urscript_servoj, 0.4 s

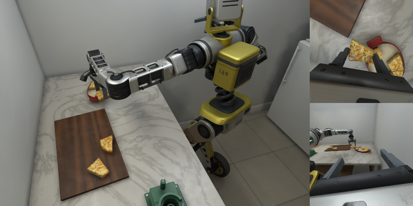R joints -10 48 35 134 -52 66 -51, 314 -199 289, 31 95 -7, 94 -30 17, 110. L joints 54 84 -57 98 -94 88 104, 382 467 71, 0 0 -100, 100 0 0, 72. Torso joints 356. Base. Camera -505 843 760, 59 -50 -64, -64 -77 0
servoj([-0.1690, 0.8344, 0.6101, 2.3459, -0.8990, 1.1523, -0.8846]) # right
rq_move(0) # right
servoj([0.9451, 1.4576, -0.9862, 1.7154, -1.6405, 1.5419, 1.8073]) # left
rq_move(89) # left
set_torso([0.356])
set_base([0.000, 0.000, 0.0000])

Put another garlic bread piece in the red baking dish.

servoj([-0.1696, 0.8333, 0.6095, 2.3452, -0.8991, 1.1531, -0.8863]) # right
servoj([1.0214, 1.2518, -0.9868, 1.6235, -1.7296, 1.6361, 2.1992]) # left
rq_move(91) # left
